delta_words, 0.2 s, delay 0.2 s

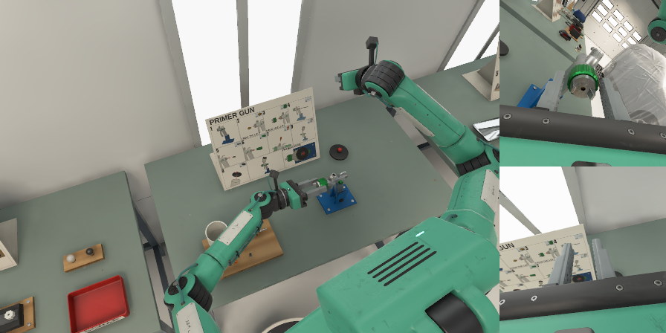R 280 733 805, -24 63 74, 95 0 31, 26. L 223 1005 580, 93 0 36, 31 -50 -81, 48. Base. Camera 1180, -1 84 55, 100 1 0

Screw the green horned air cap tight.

R right 0 L left 1 down 1 near 1 tipnear 47 tipright 18 B500500500
